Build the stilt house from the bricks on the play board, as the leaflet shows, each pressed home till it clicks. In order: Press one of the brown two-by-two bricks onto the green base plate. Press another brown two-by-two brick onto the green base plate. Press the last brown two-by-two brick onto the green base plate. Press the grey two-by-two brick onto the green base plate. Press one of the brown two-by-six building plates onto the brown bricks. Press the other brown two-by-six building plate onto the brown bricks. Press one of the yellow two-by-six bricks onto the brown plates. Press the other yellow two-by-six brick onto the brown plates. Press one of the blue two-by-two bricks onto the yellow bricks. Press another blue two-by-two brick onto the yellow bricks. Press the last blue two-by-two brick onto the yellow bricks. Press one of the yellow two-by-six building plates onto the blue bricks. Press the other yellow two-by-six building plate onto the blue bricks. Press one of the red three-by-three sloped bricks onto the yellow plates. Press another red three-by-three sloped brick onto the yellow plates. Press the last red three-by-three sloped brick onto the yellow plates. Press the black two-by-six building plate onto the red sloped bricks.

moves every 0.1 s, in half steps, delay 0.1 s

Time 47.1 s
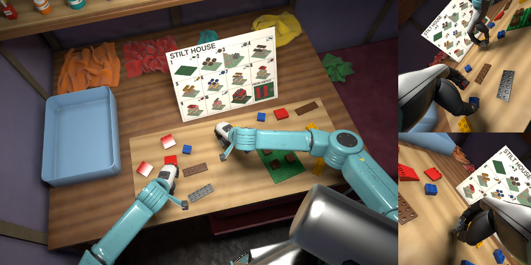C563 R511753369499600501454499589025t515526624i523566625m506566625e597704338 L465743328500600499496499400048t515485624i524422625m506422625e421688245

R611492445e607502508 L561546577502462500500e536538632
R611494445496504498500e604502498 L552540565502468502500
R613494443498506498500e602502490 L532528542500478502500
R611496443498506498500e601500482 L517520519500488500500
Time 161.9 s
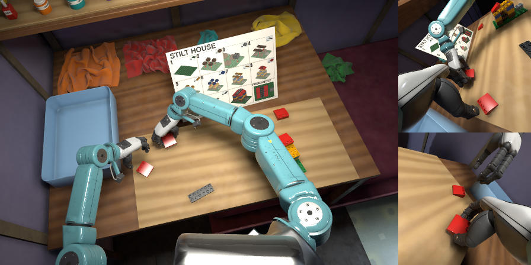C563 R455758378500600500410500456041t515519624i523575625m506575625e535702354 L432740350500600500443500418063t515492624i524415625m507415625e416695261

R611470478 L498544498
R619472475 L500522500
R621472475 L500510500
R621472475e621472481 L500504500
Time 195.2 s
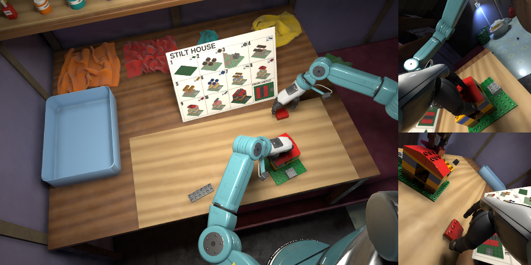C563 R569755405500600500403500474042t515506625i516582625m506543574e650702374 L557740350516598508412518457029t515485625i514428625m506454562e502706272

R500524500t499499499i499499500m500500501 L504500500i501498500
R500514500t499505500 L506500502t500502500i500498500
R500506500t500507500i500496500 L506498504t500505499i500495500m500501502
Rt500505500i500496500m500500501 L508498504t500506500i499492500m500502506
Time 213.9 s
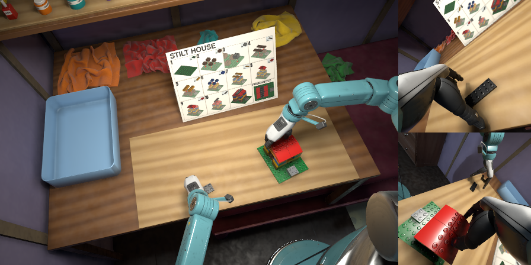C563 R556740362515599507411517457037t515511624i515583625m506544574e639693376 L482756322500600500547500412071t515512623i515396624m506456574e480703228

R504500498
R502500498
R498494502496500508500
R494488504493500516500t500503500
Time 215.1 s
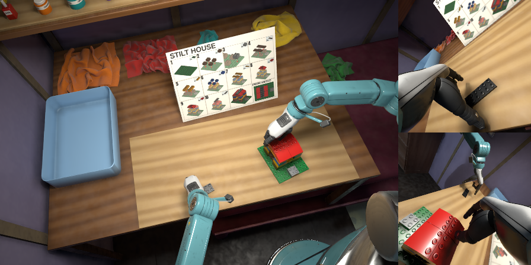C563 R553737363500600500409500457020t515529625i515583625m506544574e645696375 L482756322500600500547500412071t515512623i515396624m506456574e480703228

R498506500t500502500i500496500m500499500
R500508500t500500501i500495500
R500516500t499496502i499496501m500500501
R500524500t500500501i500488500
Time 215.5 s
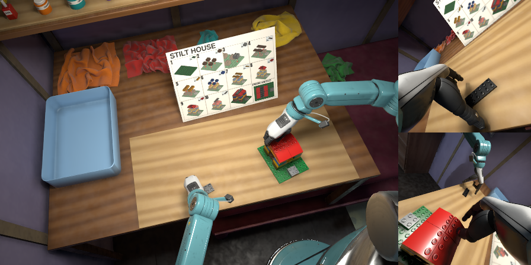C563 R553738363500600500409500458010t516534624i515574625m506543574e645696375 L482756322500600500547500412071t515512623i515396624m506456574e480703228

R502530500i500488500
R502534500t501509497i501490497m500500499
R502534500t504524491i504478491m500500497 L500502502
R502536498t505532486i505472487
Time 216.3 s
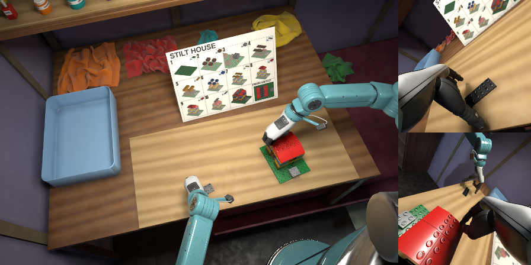C563 R552741363498600500409498458000t511549619i518554622m506544570e645698375 L482756322500600500547500412071t515512623i515396624m506456574e480704228

Rt507514493i502485493m500500497
Rt506511495i502488495m500500497
Rt506508497i502490497m500500497
Rt505495503i499504502m500500507
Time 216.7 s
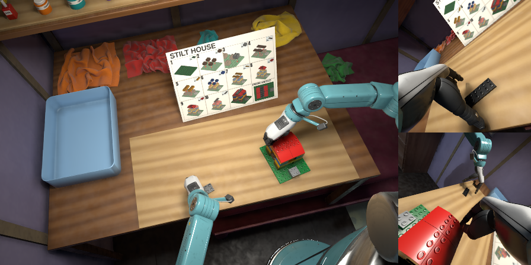C563 R552741363498600500409498458000t511549620i517555622m507544566e645698375 L483756322500600500547500412071t515512623i515396624m506456574e480704228

Rt505502500i500498500m500500505
Rt506505498i501493498m500500501
Rt505502499i501491497
Rt505501500
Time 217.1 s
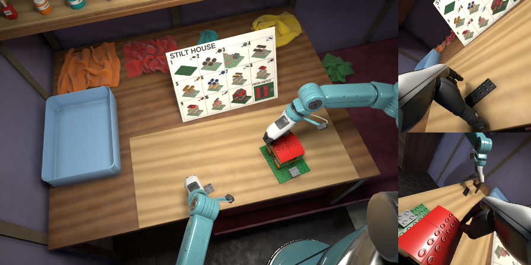C563 R552741363498600501409498458000t511549619i516558623m507544569e645698375 L483756322500600500547500412071t515512623i515396624m506456574e480704228

Rm500500497
Rt505503499m500500497
Rm500500497
hold
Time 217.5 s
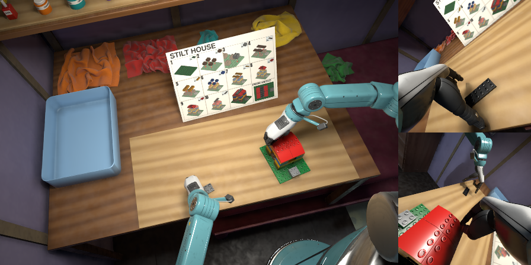C563 R552741363498600501409499458000t511548619i516557623m507544565e645698375 L483756322500600500547500412071t515512623i515396624m506456574e480704228

R506524498t505504499i502491497m500501498
Ri502490497
hold
Rt505505499
hold
Rt505504499i501492497m500500499
Rt505502499i501493497
Rt505501500i501494498
hold
Rt505504499i501491497
Rt505505499i501490497
hold
Rt505504499
Rt505503499i501492497
Rt505501500i501493498
Rt505500500i501495498
hold
Rt505500501
Rt505502500i501493498
Rt505504499i501490497
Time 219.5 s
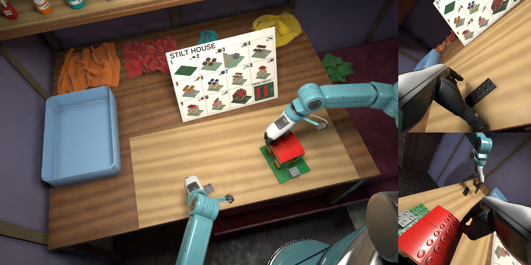C563 R552741363498600501409498458000t511548619i516556623m507545562e645698375 L482756322500600500547500412071t515512623i515396624m506456574e480704228

Rt505505498
Rt505504499
Ri501492497
Rt505503500i501493497
Rt505502500
Ri501494498 Lt500497501i500502501
R504516498t505500501i501495499 L498502502t500489501i500507501
R500502496t505499501 L498504502t500485501i500512501
R498490496t505498501i501496499 L500506502t500487499i500512499
R500476498i500497499e494482504 L500506500500498500500t500490495i500512493
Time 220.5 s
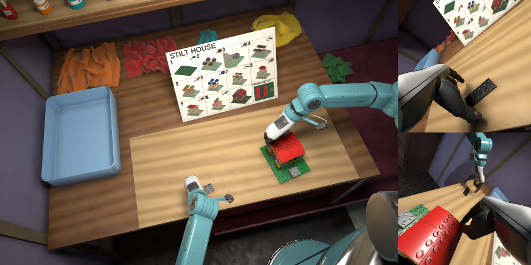C563 R552741363499600500409500458000t512546620i517556623m507545562e644698375 L482756322500600500547500412055t516500624i515405625m506456574e480704228

R520468505t503500500i500498499 L500504500t500490488i500512485e498496502
R551470513t502490503i498507502m499499512 L500504500t500489484i501511484
R585478523t502494502i499503501m499499511 L500504500t500491487i501510489
R612490528t502499501i500498500m500500506 L500506500t501489492i502510495
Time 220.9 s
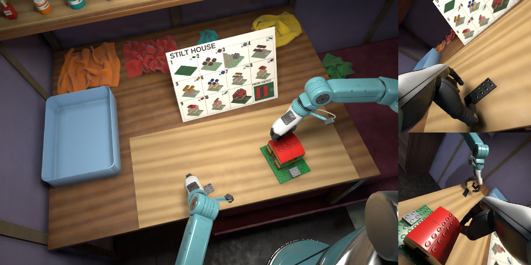C563 R559735364499600501409500458000t515541622i516559624m506543568e649695376 L482757322500600500548500412033t516487612i516422610m506456574e479703229

R624502531t501506499i501492498m500500497 L500508502t501489497i501510499
R626510533t501506498m500500497 L500510502t501492499i501505500
R626518533m500500497 L500518500t500498500i500504500
R626524533t499492502i499505502m500499504 L500530500500498500500
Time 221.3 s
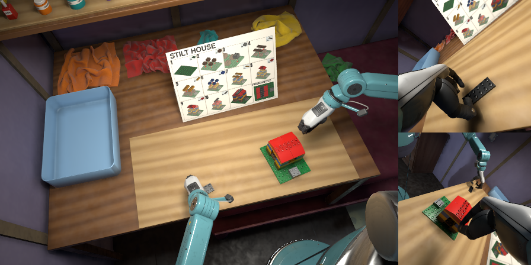C563 R585735371499600501409499458000t516543622i517555623m506543569e673692369 L482759323500600500548500412017t517476607i517431608m506456574e480704229

R618526531 L500532500t500501500
R606526528 L500524500t500497500
R577522520m500500502 L500516500t500499500
R543516512m500501502 L500510500t500498499i500503499m500500499
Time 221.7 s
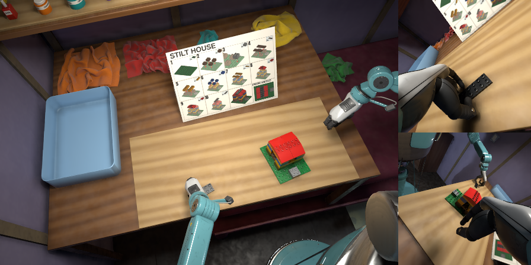C563 R609741377499600501409499458000t515535624i516559625m506542573e691686358 L482765323500600500548500412016t517475607i517433608m506456574e480707229

R516512505 L498508500t500498499i500503500m500500501
R504510502 L498506500t501495500i501505500m500500501
R500506500 Li501504500m500500501
R500504500 Lt501496500i501505500
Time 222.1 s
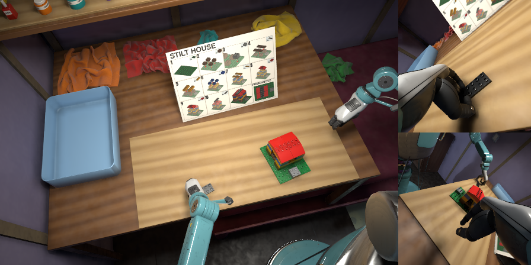C563 R613743378499600500409500457002t515535624i516559625m506543574e694685355 L482766323500600500548500412011t517472606i518436608m506457575e481708229

Li500505500
Lt500501500i499500500
Lt500499499i500502499m500500499
Lt500497498i501503498m500500497
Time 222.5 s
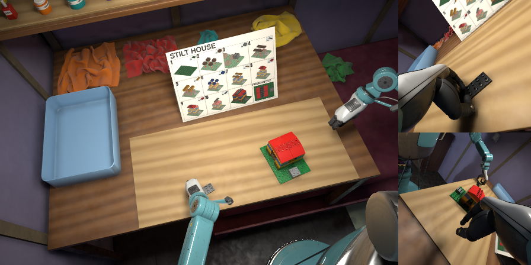C563 R613743378500600500409500458002t515535624i516559625m506543574e694685356 L482766323500600500548500412009t517471607i518439608m506457575e481708229

hold
Lt500498499m500500497
Lm500500497
L500498500m500500497
L500492500m500500497
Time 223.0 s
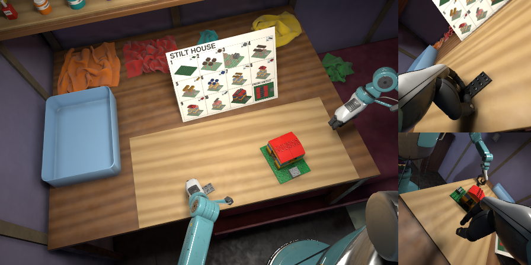C563 R613743378500600500409500458002t515535624i516559625m506543574e694685356 L482766323500600500548500412008t518470607i518438608m506457571e481708229

L502484500
L506478502
L527472512500502500500
L556464527
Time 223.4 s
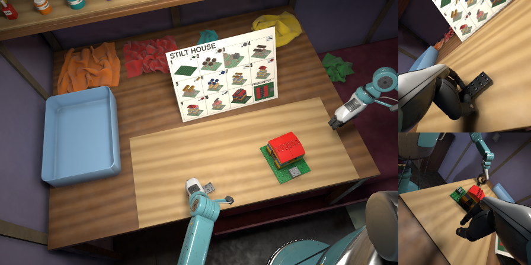C563 R613743378500600500409500458002t515535624i516559625m506543574e694685356 L483763323500600500548500412008t518470607i518438608m506457568e480707229

L582456539500504500500e507488554
L597452544500506500500e512486567
L603452548500506500500e520488577
L605454548500506500500t500498499m500499499e527490583
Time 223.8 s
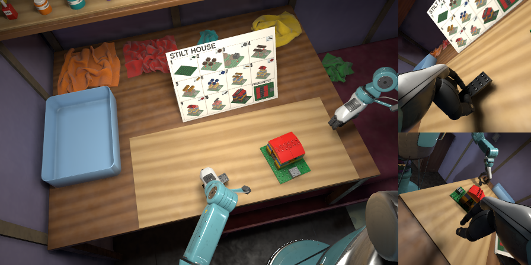C563 R613743378500600500409500458002t515535624i516559625m506543574e694685356 L498754330500600500546500411008t518470607i518438608m506457568e482704239

L607452548500506500500m500499498e533486586
L607454548500504498500e541484588
L607454550500504498500e549480587
L607458550500506500500i500504498e557480587
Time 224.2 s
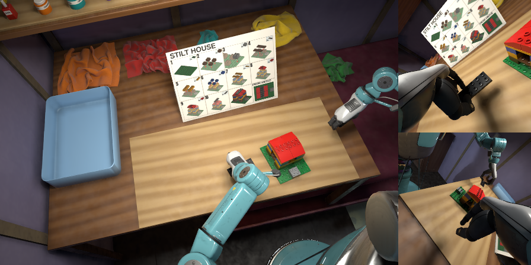C563 R613743378500600500409500458002t515535624i516559625m506543574e694685356 L521744340500600500542500409008t518470607i518438608m506456566e489702257

L607468550500506500500t500497498i500505498m500500499e565484584
L609482550500506500500t500498498e573488580
L605490548500506500500i500503499e574490570
L595494543500506500500i501504498e569478558
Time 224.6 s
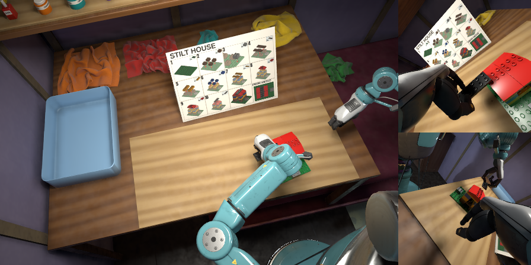C563 R613743378500600500409500458002t515535624i516559625m506543574e694685356 L544737351500600500539500408008t518470607i518438608m506456565e502698275

L568498530i501505498e550472539
L539504516502502500500t500497498m500500499e527484518
L514508507i501506498
L504508502t500498498i501504498
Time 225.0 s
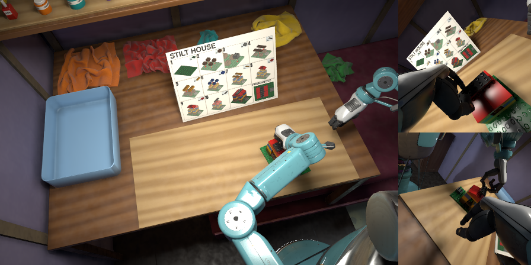C563 R613743378500600500409500458002t515535624i516559625m506543574e694685356 L559737358500600500536500407008t518470607i518438608m506456565e514694285

L500506500t500499499m500500501
hold
Lm500500502
hold
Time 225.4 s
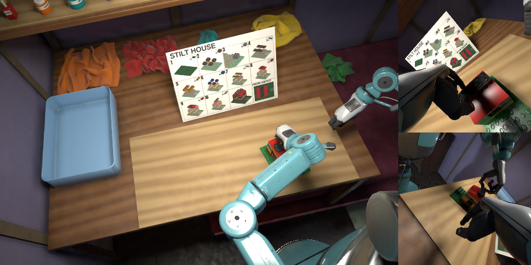C563 R613743378500600500409500458002t515535624i516559625m506543574e694685356 L560738358500600500536500407008t518470607i518438608m506456565e514695285

hold
L500510502504504496500
L500518500506508492500
L500516500504508494500
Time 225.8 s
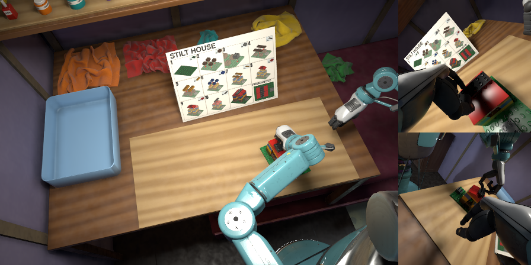C563 R613743378500600500409500458002t515535624i516559625m506543574e694685356 L560740358502600502534501406008t518470607i518438608m506456566e513695284

L500508502
L500504500
hold
L500504496
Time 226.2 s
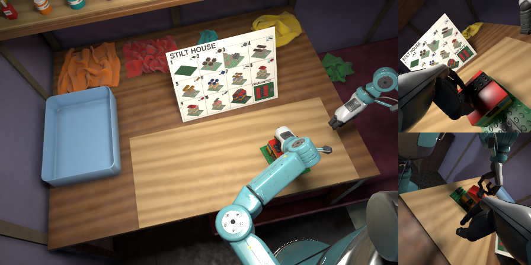C563 R613743378500600500409500458002t515535624i516559625m506543574e694685356 L560741358504600503531501405008t518470607i518438608m506456566e512697283

L502502496t500498499i501505498
L502502500t500497499i501506498m500500498
Lt500497498i501506497
L502504502t500496498i501507497m500500497
L500506500
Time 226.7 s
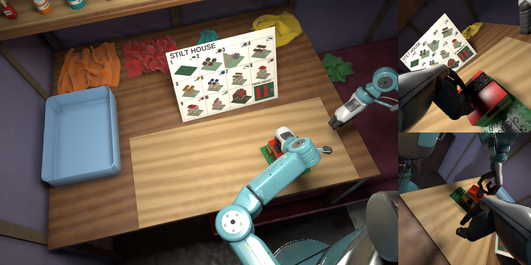C563 R613743378500600500409500458002t515535624i516559625m506543574e694685356 L560741358504600503532501405008t518470607i518438608m506456565e512697283

L500514500m500499499
L498524500
L498532500
L498538500
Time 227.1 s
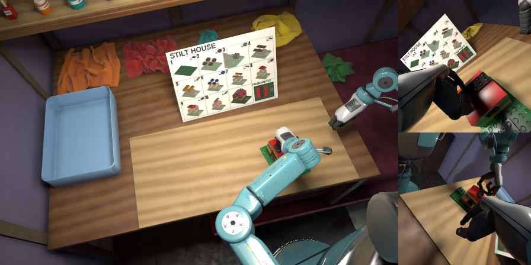C563 R613743378500600501409500458002t515535624i516559625m506543574e694685356 L560741358505600504531502405008t518470606i518438608m506455563e512698282

L498542500
L498544500
hold
L498544502
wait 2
L498520502
